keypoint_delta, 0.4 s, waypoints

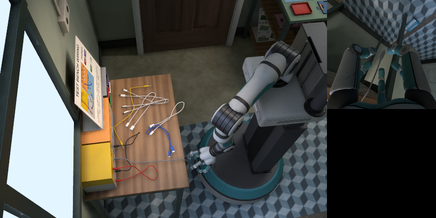R 170 1691 620, -55 83 -12, -7 -19 -98, 53, tips 0 -34 147, 33 -11 147, 21 28 147, -20 28 147, -33 -11 147. Base. Camera 2360, 0 87 50, 100 0 0

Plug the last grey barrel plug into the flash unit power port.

R479523496494496470505498497t500506499i493502499m496495499r505493498l507502499 B500500500
